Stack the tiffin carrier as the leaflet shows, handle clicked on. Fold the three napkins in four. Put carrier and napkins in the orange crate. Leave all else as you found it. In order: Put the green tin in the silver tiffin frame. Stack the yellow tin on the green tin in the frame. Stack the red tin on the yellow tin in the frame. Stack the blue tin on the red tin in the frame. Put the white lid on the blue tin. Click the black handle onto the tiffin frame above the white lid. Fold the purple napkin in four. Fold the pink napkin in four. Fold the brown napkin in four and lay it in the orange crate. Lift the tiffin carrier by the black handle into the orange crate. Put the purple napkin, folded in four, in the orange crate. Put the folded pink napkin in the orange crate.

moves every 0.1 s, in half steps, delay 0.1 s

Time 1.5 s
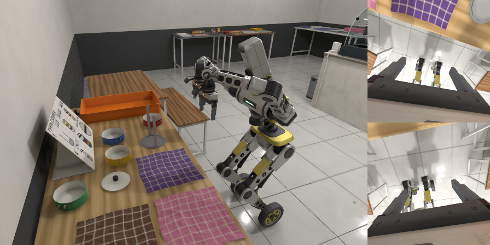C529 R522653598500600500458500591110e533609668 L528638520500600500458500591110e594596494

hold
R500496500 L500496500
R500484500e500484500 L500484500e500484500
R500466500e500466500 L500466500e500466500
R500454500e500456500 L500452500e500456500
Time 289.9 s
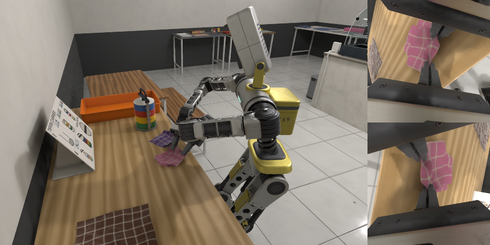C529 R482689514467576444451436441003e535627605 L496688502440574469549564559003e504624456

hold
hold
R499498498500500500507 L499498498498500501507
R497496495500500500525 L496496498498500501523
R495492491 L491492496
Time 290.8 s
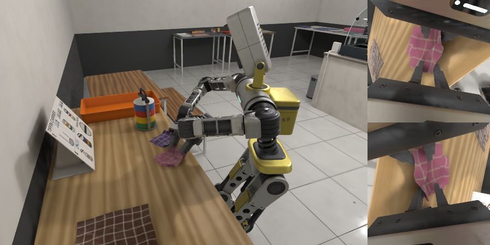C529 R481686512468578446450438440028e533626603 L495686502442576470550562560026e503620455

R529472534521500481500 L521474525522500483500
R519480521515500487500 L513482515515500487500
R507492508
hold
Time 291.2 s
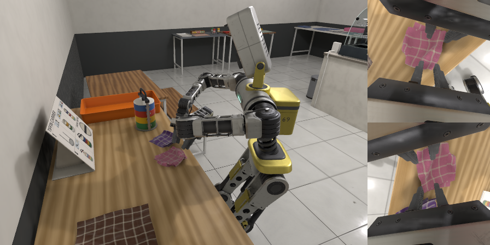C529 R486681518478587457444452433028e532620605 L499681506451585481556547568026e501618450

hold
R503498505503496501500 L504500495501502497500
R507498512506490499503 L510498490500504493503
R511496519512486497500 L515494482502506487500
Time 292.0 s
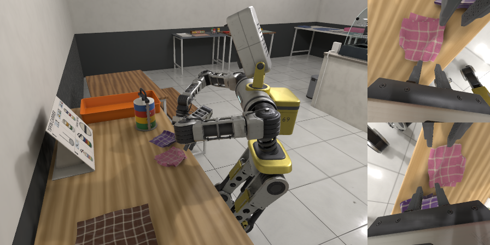C529 R490679525485593466453463420035e532617605 L503680501462592488567536565034e500617442

R516494528517482497500 L519494473503508482500
R516492528519482496500 L519492473503508482500
R514492529519480496504e495478499 L521492472503510482504
R514492529517480497500 L522492474503510482500
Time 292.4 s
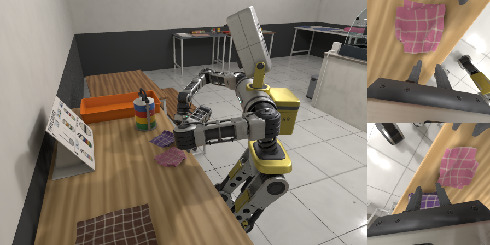C529 R493677531492597477465475410039e533614606 L507678495474596492575525561038e500617432

R516492528516482495500 L520492475503508482503
R516492528516482495500 L519492473503508482500
R514492529517480497504 L519492473503510482500
R515492530519480496500 L521492472503510482500
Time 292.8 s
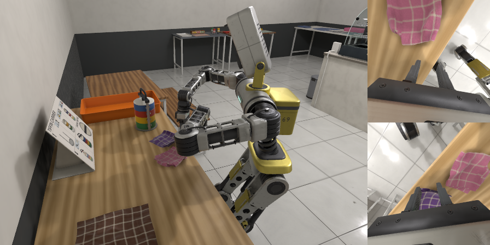C529 R496676537497599488478487403043e532610606 L512676489487599497582513556041e501616422

R514492529517482497500 L520492475503508482503
R513494522514486496500 L517494478503506485500
R507494517510490497500 L512496484502506487500
R502496508504494500500 L507498492
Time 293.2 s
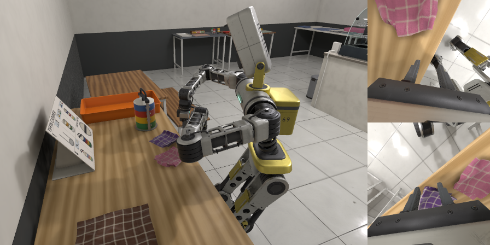C529 R499674542500600499489499401043e532608606 L516674484498600500586502551044e504617414

R502500503
R501502502500500500500
hold
R499500498
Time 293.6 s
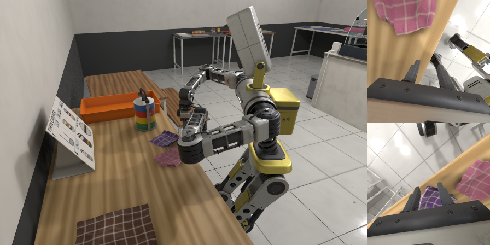C529 R499674543500600500491500400043e533608607 L516674484500600500587500550044e504617412

B500500503
B500500509
R500500500 B500500515
B500500521
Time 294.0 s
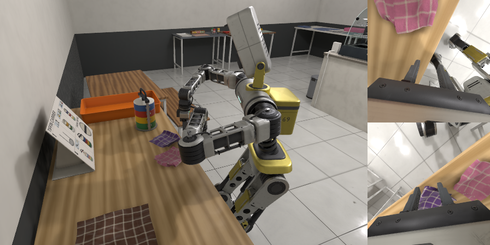C529 R499674541500600500493500400043e531608606 L516674482500600500586500551044e505617412

B500500527
B500500533
R499500498 B500500539
B500500544
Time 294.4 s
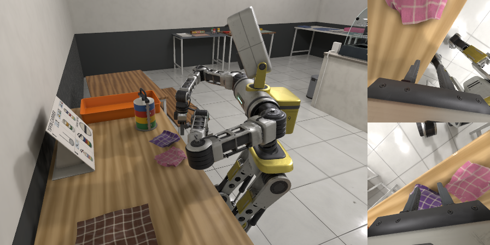C529 R495674534500600500501500400043e523608601 L517674476500600500581500559044e511617405

B500500549
B500500555
B500500560
L501500497 B500500564
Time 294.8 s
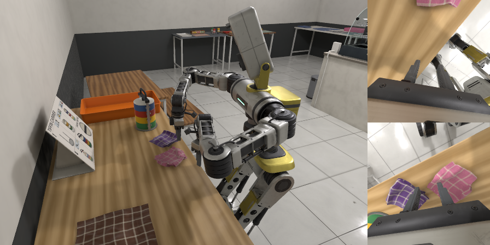C529 R489674519500600500516500401043e508608590 L520674466500600500571500570044e525617395

B500500567
B500500571
B500500575
R501500497500498500500 B500500579
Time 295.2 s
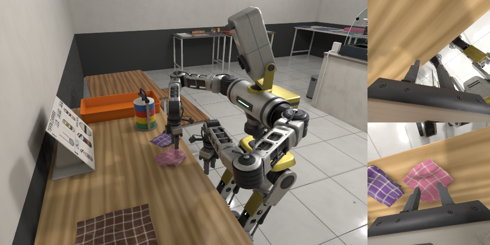C529 R486674501500600500533500406043e490608572 L526674454500600500558500582044e545617384

B500500581
B500500583
B500500584
B500500586
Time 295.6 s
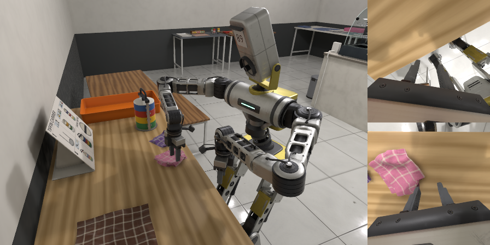C529 R488674473500600500558500419043e473608546 L539674438500600500534500594044e572617377

B500500587
B500500588
B500500587
B500500587
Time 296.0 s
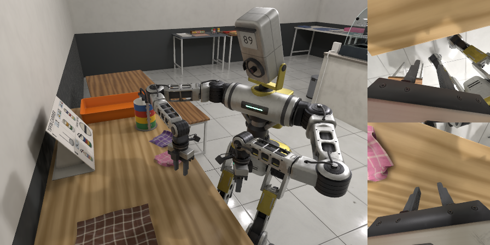C529 R495674450500600500575500434043e463608515 L552674428500600500512500599044e602617377

B500500586
B500500585
B500500582
B500500580
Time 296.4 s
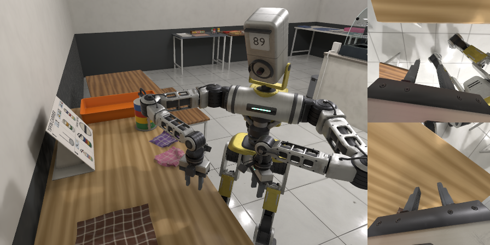C529 R510674426500600500591500458043e462608482 L572674421500600500483500599044e631617384

B500500578
B500500575
B500500572
R498500501 B500500568
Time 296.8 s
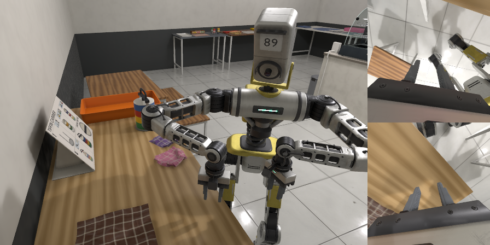C529 R525674411500600500597500477043e467608453 L587674419500600500464500593044e655617397

B500500563
B500500559
B500500554
B500500549
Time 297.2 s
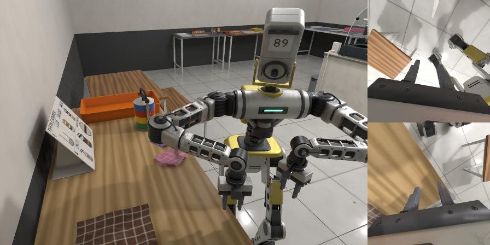C529 R544674400500600500600500498043e477608431 L602674420500600500445500583044e672617411

B500500544
B500500539
B500500533
R498500501500502500500 L497500499 B500500526
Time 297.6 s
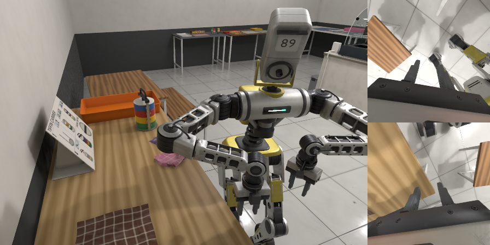C529 R556674395500600500599500511043e486608416 L611674422500600500435500576044e682617423

B500500520
B500500515
B500500509
B503500503
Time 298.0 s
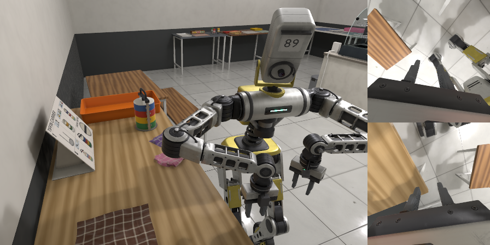C529 R561674393500600500599500515043e491608410 L615674424500600500430500572044e686617429

B513500500
R499500498 B528500500
B543500500
B553500500
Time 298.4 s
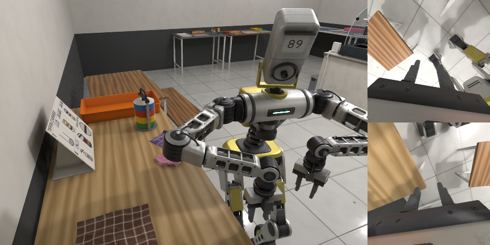C529 R562674388500600500599500516043e493608404 L616674419500600500430500572044e688617424

B556500501
B551500501
B541500501
B527500500
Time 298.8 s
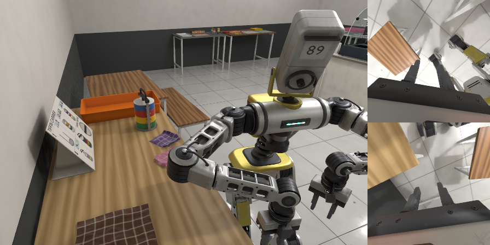C529 R567674363500600500599500516043e497608382 L621675394500600500430500572044e692617402

hold
B500500495
B497500488
B499500480
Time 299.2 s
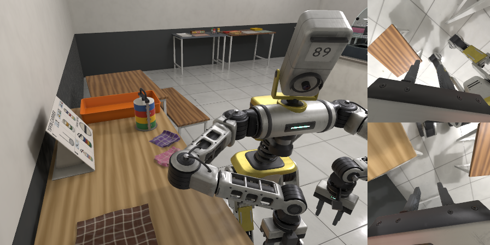C529 R567674359500600500599500515043e498608375 L621674390500600500431500572044e693617395

B500500473
B501500465
R498500501 B501500457
B501500450
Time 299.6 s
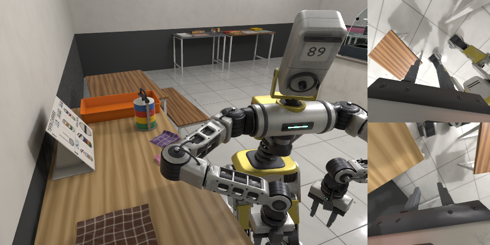C529 R560674362500600500600500508043e492608384 L616674388500600500436500577044e688617388

L497500499 B500500444
B500500438
R498500501 B500500433
B500500428
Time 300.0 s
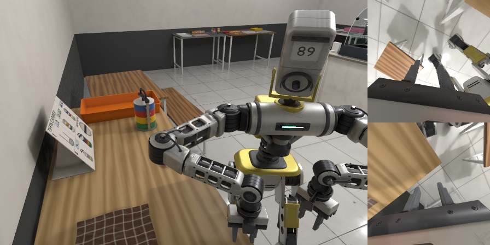C529 R543674370500600500599500489043e481608401 L602674385500600500452500588044e675617374

B500500424
B500500421
B500500418
B500500416
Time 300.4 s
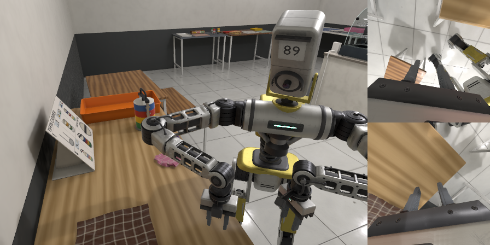C529 R524674384500600500594500467043e472608428 L586674385500600500473500596044e655617358

B500500415
B500500415
B500500416
B500500417
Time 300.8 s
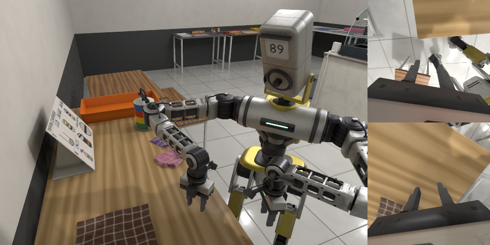C529 R508674405500600500583500444043e468608460 L568674390500600500498500600044e628617347

B500500419
B500500421
B500500425
B500500429
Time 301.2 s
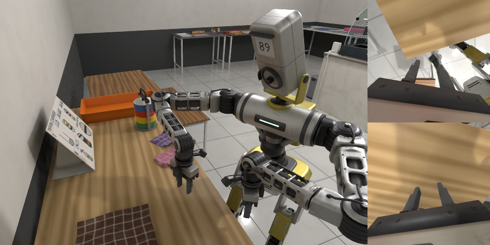C529 R498674424500600500569500428043e472608491 L554674398500600500519500598044e600617342

B500500434
B500500440
B500500446
B500500452
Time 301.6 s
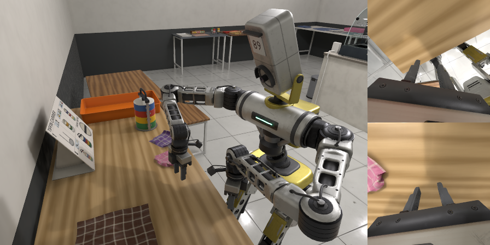C529 R493674446500600500552500415043e481608515 L542674408500600500540500592044e577617344

B500500459
R502500499 B500500466
B500500474
L501500497 B500500482
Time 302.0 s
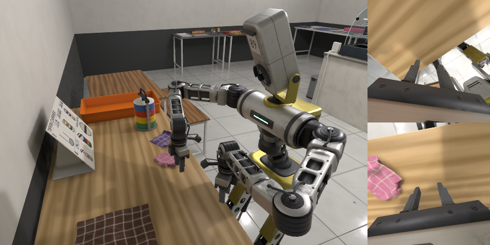C529 R493674458500600500542500409043e489608529 L537674415500600500550500586044e563617347

R499500498 B500500490
hold
hold
hold
hold
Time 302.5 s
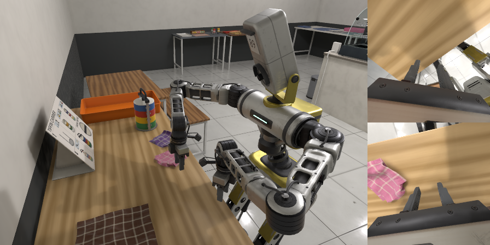C529 R493674460500600500539500408043e492608532 L536674416500600500552500585044e559617348

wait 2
B502500500
B504500500
B506500500
B507500500
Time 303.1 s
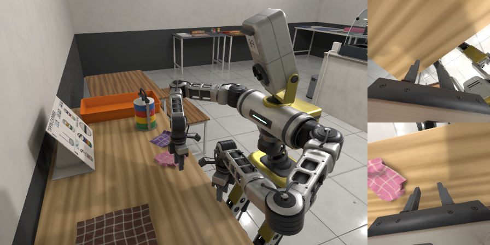C529 R492674460500600500539500408043e491608532 L535674415500600500552500585044e558617347

B508500500
B509500500
B510500500
B510500500
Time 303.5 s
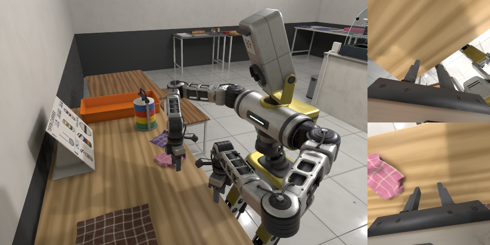C529 R489674458500600500539500408043e488608530 L531674414500600500552500585044e555617346

B510500500
B510500500
B510500500
B510500500
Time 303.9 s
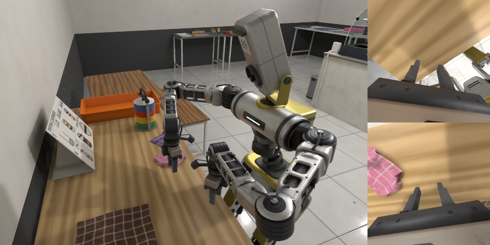C529 R485674457500600500539500408043e484608528 L528674412500600500552500585044e551617344

B509500500
B508500500
B506500500
B505500500
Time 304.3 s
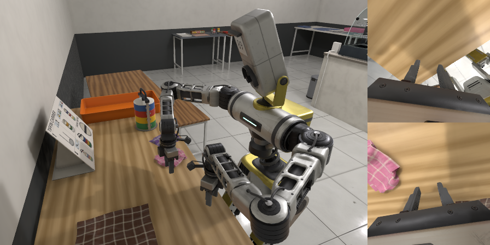C529 R481674455500600500539500408043e481608527 L524674410500600500552500585044e548617342

hold
B502500500
hold
hold
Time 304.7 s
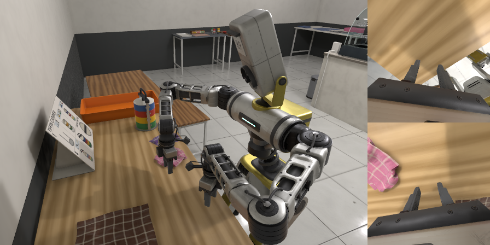C529 R480674454500600500539500408043e479608526 L523674410500600500552500585044e547617342

hold
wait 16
R498500497500496500500 L495500496500502500500
R494502494500490500500 L489502488500504500500
R491502489500484500500 L482502481500506500500
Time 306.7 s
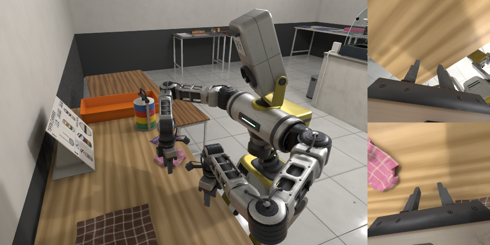C529 R480674454500600500540500409043e479608526 L523674410500600500553500585044e547617342

R489502485500480500500 L479504475500508500500
R485504481500476500500 L474504471500512500500
R483504478500470500500 L468504465500514500500
R481504476500468500500 L465504463500514500500
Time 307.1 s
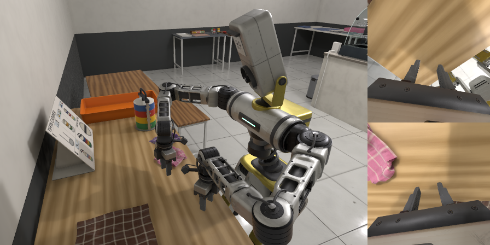C529 R478674452500600500551500414043e478608523 L519675406500600500557500582044e549616340

R480504477500468500500 L465506463500514500500
R481504479500468500500 L465506463500514500500
R483504478498468501500 L465504463500514500500
R481504476498470501500 L466504462501514502500
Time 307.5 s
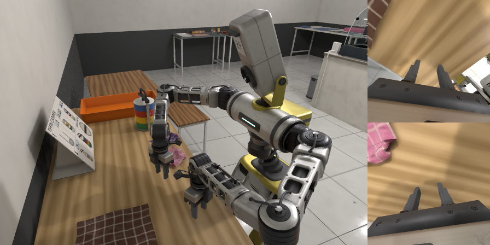C529 R474675447500600500569500428043e476609518 L512676398501600500565500576044e551616338

R480504477501470502500 L466504462501514502500
R481506479501468502500 L466506462500514500500
R483506478500468500503 L465504463498514501500
R483504478500468500500 L465504463498514501500
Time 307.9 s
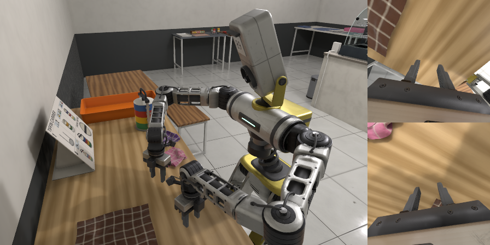C529 R470676441500600500586500449043e475609513 L504677388500600500574499567044e553615336

R481504476500468500500 L465504463500514500500
R480504477500470500500 L466506464500514500500e495494503
R480506477500470500500 L466506464500514500500e495494503
R481506476498468501500 L465506463500514500500e495494503
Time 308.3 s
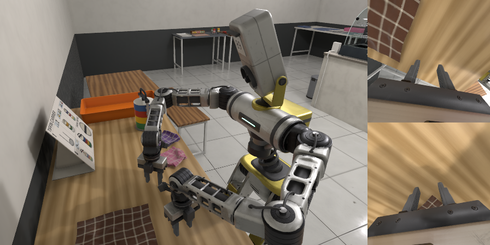C529 R466677436500600500595500470046e474610507 L496678380501600500581500559044e553615337

R481506476498468501500 L465508463500512500503e492504507
R482508473500468500500 L466512464498512501500e491504508
R481514472501468502500 L465516467498514501500
R482520469501468502500 L465518467501514502500
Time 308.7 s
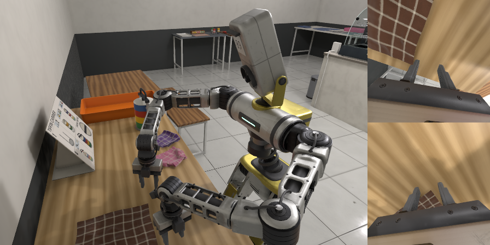C529 R462678432500600499599500490046e474611502 L490680374501600500585499552047e551615338

R480520465500468500500 L465520467501512502500
R479524464500468500500 L466524469500512500500
R481528463500470500500 L468526472500512500500
R483526466500474500500 L471522478498510501500
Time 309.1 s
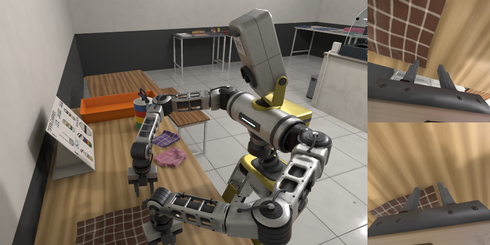C529 R458683425500600500599500514046e474614493 L482684366500600500590500544047e548617341

R485522470498478501500 L476518479498508501500
R490516478498482501500 L482514485500506500500
R492510486500488500500 L487510489500504500500
R495504491500494500500 L493504495
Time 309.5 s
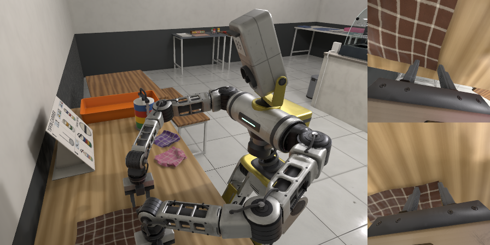C529 R455688418500600500594500533046e475617485 L476689361501600500593499537047e545619344

hold
hold
hold
R497512499 L496508498
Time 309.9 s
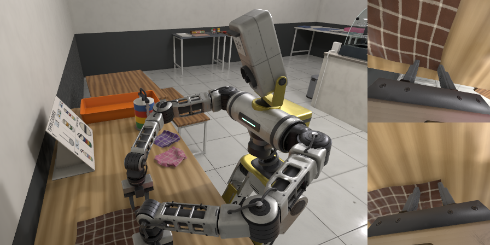C529 R454689417500600500593500536046e475617484 L475689361500600500593500536047e544620345

R497520499 L495516496
R499522498 L496520498
R497514499 L499514498
R498508501 L501508502
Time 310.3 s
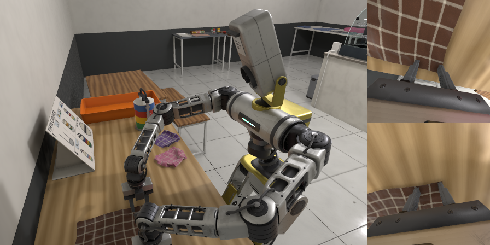C529 R454692416500600500593500536046e476619483 L474692360500600500593500536047e543621346

R501504502 L501504502
R508504502 L506504503500500500497
R517504506 L516502507500500500509
R528504512 L529502511
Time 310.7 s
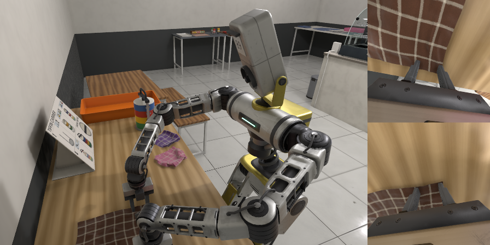C529 R455693416500600499593500536046e476619483 L475693360500600500593500536044e544621346

R537504516 L538502513
R545504518 L543502514e524490474
R548504519e496490525 L547502517e531494473
R548504519 L549502518e533500474
